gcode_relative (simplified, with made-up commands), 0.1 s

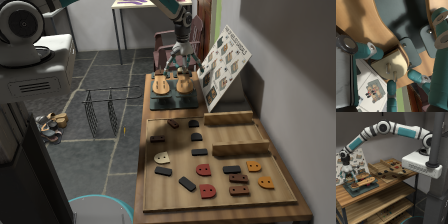R 632 378 890, 0 0 -100, 14 99 0, 56, tips 0 -36 138, 93 -30 143, 22 29 137, -22 29 137, -93 -30 143. Base. Camera 297 -762 1442, 17 81 -56, 97 -24 -4

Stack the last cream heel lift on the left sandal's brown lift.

G91 G1 X0.2 Y0.0 Z0.4 A0.0 B0.0 C0.0 S57.4
M100 (index) 5.0 -1.9 -4.1
M100 (middle) -1.0 -1.0 0.0
M100 (ring) 0.0 -1.0 0.0
M100 (little) -4.0 -2.0 -3.1
